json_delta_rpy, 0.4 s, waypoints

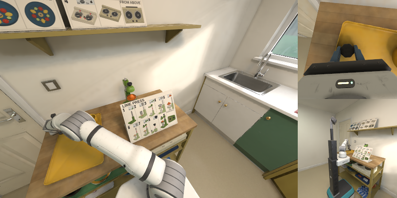R 727 489 27, 56 14 -82, 23 -97 -1, 40. Base. Camera 0 111 726, 69 -35 -63, -46 -89 0

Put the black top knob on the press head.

{"arm": {"position": {"x": 6.7, "y": -40.5, "z": 66.6}, "rotation": {"roll": 0.0, "pitch": -0.1, "yaw": 0.0}, "grip": 0.33}}
